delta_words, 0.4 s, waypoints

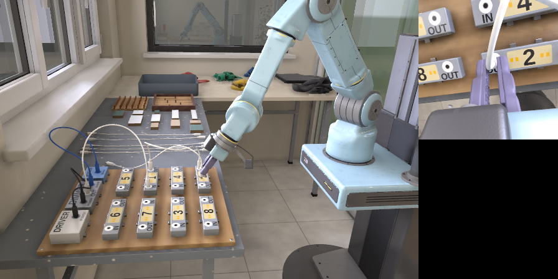R -4 420 821, -53 84 -5, -11 -1 99, 10. Camera 500, 1 37 93, 100 -2 0

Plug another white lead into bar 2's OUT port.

R down 6 tipaway 0 close 9
